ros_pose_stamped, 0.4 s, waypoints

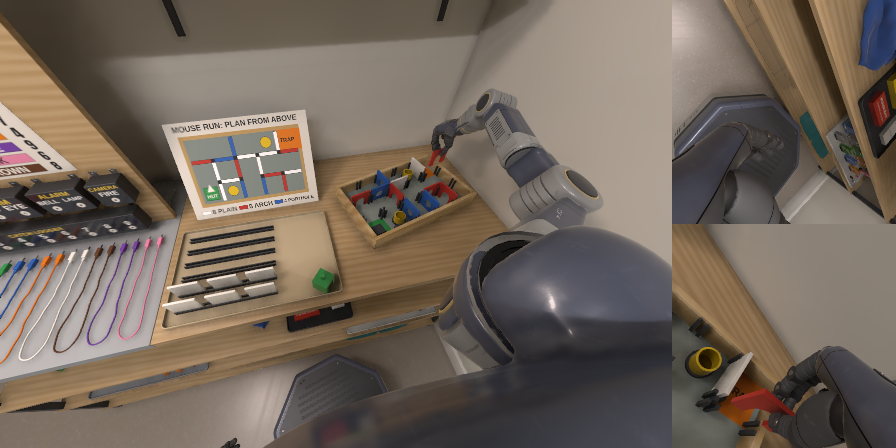R 565 -654 996, 1 -21 -98, 100 5 0, 3, tips 15 38 125, 24 56 126, 7 57 125, -10 40 64, -21 39 58. L 98 250 686, 6 -99 -14, -40 -15 90, 96, tips 15 12 123, 21 -106 124, 4 -106 125, -13 -107 122, -28 -104 102. Base. Head -25 52. Camera 100 -33 1465, 55 -26 -79, -42 -91 0
right_pose: {position: {x: 0.5653, y: -0.6541, z: 0.9957}, orientation: {x: 0.686, y: 0.720, z: -0.074, w: 0.075}}
right_gripper: {position: 0.0033}
right_thumb: {thumb_x: 0.0151, thumb_y: 0.0381, thumb_z: 0.1247}
right_index: {index_x: 0.0241, index_y: 0.0561, index_z: 0.1257}
right_middle: {middle_x: 0.0066, middle_y: 0.0567, middle_z: 0.1253}
right_ring: {ring_x: -0.0099, ring_y: 0.0404, ring_z: 0.0641}
right_little: {little_x: -0.0214, little_y: 0.0394, little_z: 0.0576}
left_pose: {position: {x: 0.0984, y: 0.2501, z: 0.6862}, orientation: {x: 0.743, y: -0.134, z: 0.158, w: 0.636}}
left_gripper: {position: 0.0960}
left_thumb: {thumb_x: 0.0150, thumb_y: 0.0120, thumb_z: 0.1231}
left_index: {index_x: 0.0211, index_y: -0.1057, index_z: 0.1242}
left_middle: {middle_x: 0.0040, middle_y: -0.1062, middle_z: 0.1253}
left_ring: {ring_x: -0.0126, ring_y: -0.1069, ring_z: 0.1215}
left_little: {little_x: -0.0282, little_y: -0.1044, little_z: 0.1022}
base: {forward: 0.0000, left: 0.0000, turn_left: 0.000}
head: {pan: -0.435, tilt: 0.913}

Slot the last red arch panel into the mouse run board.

right_pose: {position: {x: 0.5660, y: -0.6556, z: 0.9802}, orientation: {x: 0.694, y: 0.714, z: -0.056, w: 0.077}}
right_gripper: {position: 0.0000}
right_thumb: {thumb_x: 0.0152, thumb_y: 0.0411, thumb_z: 0.1239}
right_index: {index_x: 0.0236, index_y: 0.0542, index_z: 0.1251}
right_middle: {middle_x: 0.0065, middle_y: 0.0554, middle_z: 0.1247}
right_ring: {ring_x: -0.0100, ring_y: 0.0405, ring_z: 0.0645}
right_little: {little_x: -0.0212, little_y: 0.0394, little_z: 0.0575}
left_pose: {position: {x: 0.0985, y: 0.2503, z: 0.6861}, orientation: {x: 0.742, y: -0.134, z: 0.159, w: 0.637}}
base: {forward: 0.0000, left: 0.0001, turn_left: 0.000}
